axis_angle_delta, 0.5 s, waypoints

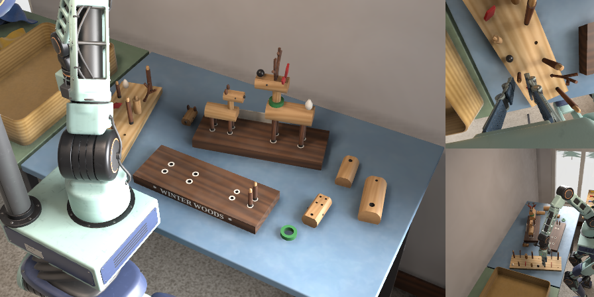R 324 315 88, 0 0 -100, 1 -100 0, 28. Base. Camera -602 -708 1208, 63 38 -68, 51 -86 -2

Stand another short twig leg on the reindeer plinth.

position: 0.0 0.0 -2.6; rotation: 0.62 -0.78 0.08 0.1
base: 0.0 0.0 0.0
